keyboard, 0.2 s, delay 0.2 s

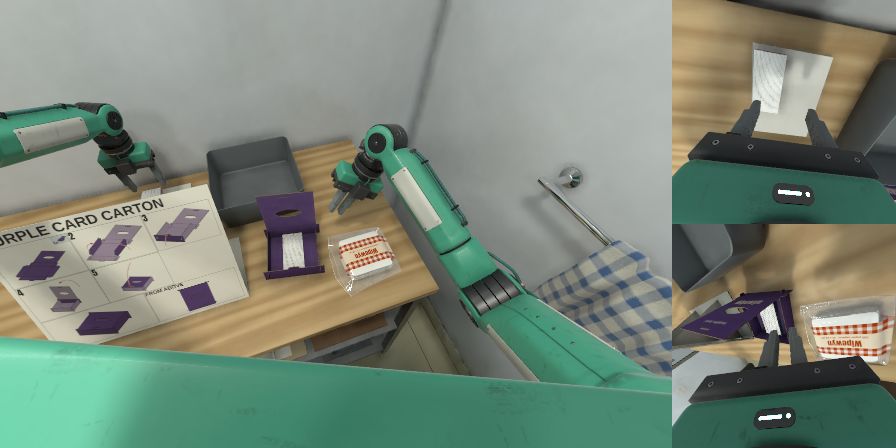R 4 558 453, -48 86 -15, 86 50 10, 16. L -535 591 567, 1 100 1, 95 -1 31, 67. Base. Camera 698, 0 81 59, 100 0 0

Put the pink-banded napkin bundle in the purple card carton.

L> a4 f19
